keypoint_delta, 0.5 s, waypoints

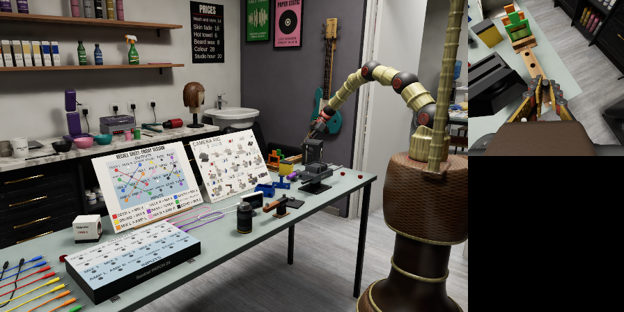R 441 527 2134, -61 76 -22, -34 0 94, 13. Base. Camera 629, 0 27 96, 100 1 0

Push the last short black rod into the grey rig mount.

R494445496502502508506501496 B500500500
